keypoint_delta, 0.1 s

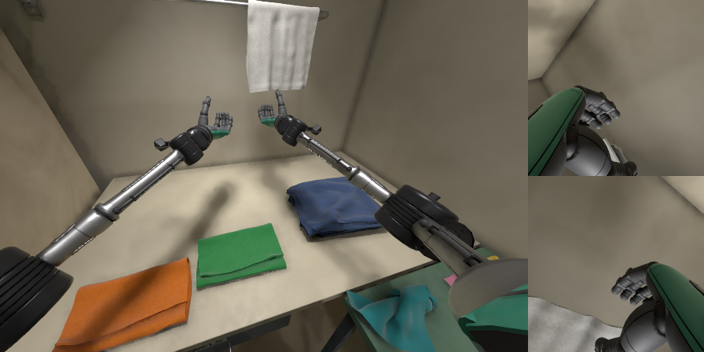R 38 125 704, -17 -65 74, -34 75 58, 61, tips 15 9 124, 21 85 126, 4 85 125, -13 84 122, -27 87 109. L -160 136 605, 5 -65 76, -25 -74 -62, 60, tips 15 -9 124, 21 -84 125, 4 -85 125, -13 -84 122, -27 -87 109. Base. Head -17 29. Camera 1362, 1 55 84, 100 -2 0

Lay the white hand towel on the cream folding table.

R500500500501497498498504503t500500500i500500500m500500500r500500500 L500500500499497497501503503t500499500i500500500m500500500r500500500 B502500496
